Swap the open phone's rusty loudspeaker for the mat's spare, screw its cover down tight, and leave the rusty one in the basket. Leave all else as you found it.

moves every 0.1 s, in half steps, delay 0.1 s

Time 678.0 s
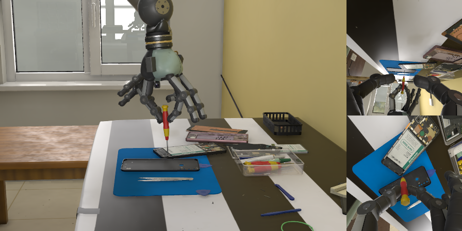C513 R495567523508599490586488451006t500487644i523578645m500511645r477578645e511453474 L492571579503571429600500504029t500524629i523398629m500477631r477397629e437467653

R497502501501616498500
R499502502501618498500
R502504501500618500500e504520486
R502502501502618501500e504500485
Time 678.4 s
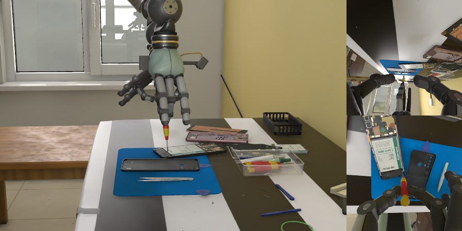C513 R495568524498599488518488402005t500487644i523578645m500510645r477578645e512460472 L492571579503571429600500504029t500524629i523398629m500477631r477397629e438466653

R502502501503616499500
R503502499501614498500e506524461
R502502496500616500500e506514466
R503504497500618500500
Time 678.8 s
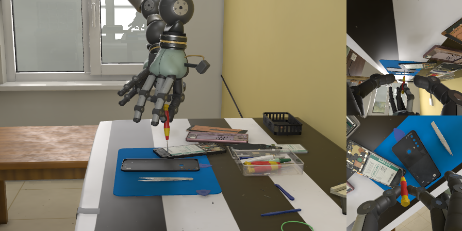C513 R496568524490599493438488423006t500487644i523578645m500510645r477578645e513462466 L492571578503571429600500504029t500524629i523398629m500477631r477397629e438466653

R502502494500618500500
R501502494503618499500e501538446
R501504494503616499500
R499504493500614500500
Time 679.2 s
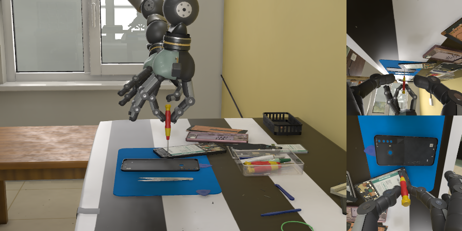C513 R497567524489599504401489498006t500487644i523578645m500511645r477578645e514467455 L492571578503571429600500504029t500524629i523398629m500477631r477397629e438466653

R497502492500616500500
R497504492501616498500e494532469
R497504492503618499500
R496504494502616501500
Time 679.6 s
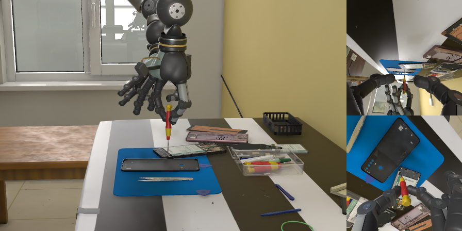C513 R497567523496599511434489574005t500487644i523578645m500511646r477578645e513474447 L492571578503571429600500504029t500524629i523398629m500477631r477397629e438466653

R495504496502614501500
R495504496500610500500e495520511
R493502495501606498500e502492525
R495498496501570498500e507474525
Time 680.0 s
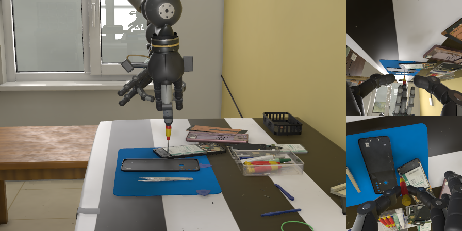C513 R497567522505599511511488599005t500487644i523578645m500511646r477578645e512480446 L492571578503571429600500504029t500524629i523398629m500477631r477397629e438466653

R496494498
R499490497500468500500e504480495
R503490499500416500500e505470487
R502494501499390502500e505472487
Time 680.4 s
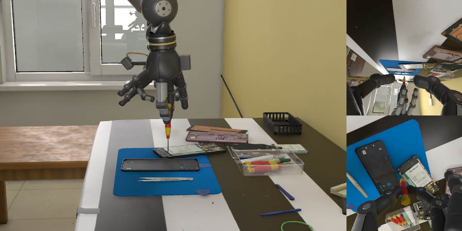C513 R497566522506599511513488598006t500487644i523578645m500511646r477578645e513475448 L492571579503571429600500504029t500524629i523398629m500477631r477397629e438466653

R501496503499386502500
R500498504499384502500e505470509
R500498504500384500500
R498498504500384500500
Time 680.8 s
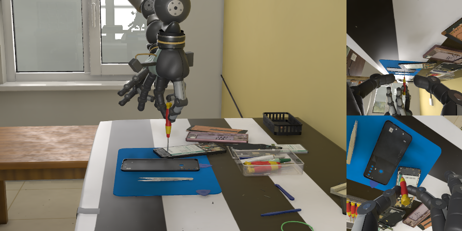C513 R497566524494599511426489567006t500487644i523578645m500511646r477578645e514467449 L492571579503571429600500504029t500524629i523398629m500477631r477397629e438466653

R497498501500384500500t500519491m500471484
R497498501500384500500e501460544
R496498500500384500500
R496498500500384500500
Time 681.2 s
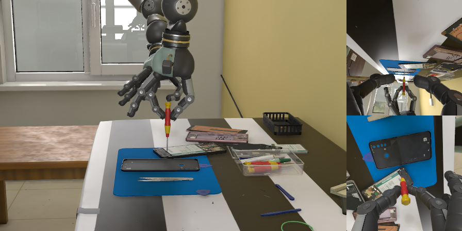C513 R497566524489599504401489498006t500487644i523578645m500511646r477578645e515461455 L492571578503571429600500504029t500524629i523398629m500477631r477397629e438466653

R494498499500384500500
R496498500500386500500
R494498498498386499500e485462561
R495498496498386499500
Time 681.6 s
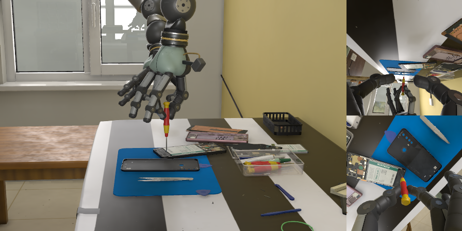C513 R496566524490599494438489422006t500487644i523578645m500511646r477578645e513454466 L492571579503571429600500504029t500524629i523398629m500477631r477397629e438466653

R495498496499386502500
R495496496499384502500e491480531
R496498494499386502500e495498517
R498500495500386500500e499504506
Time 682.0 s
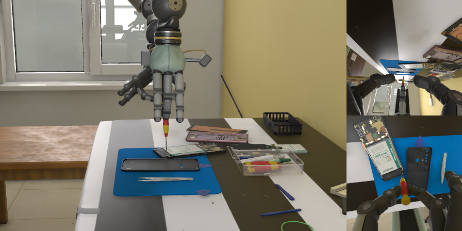C513 R495566523499599488529489405006t500487644i523578645m500511646r477578645e510447476 L492571579503571429600500504029t500524629i523398629m500477631r477397629e438466653

R496500494500384500500e502518496
R497496497499384502500e505516487 Le503500499
R498500495499384502500e505508487
R502498494500384500500
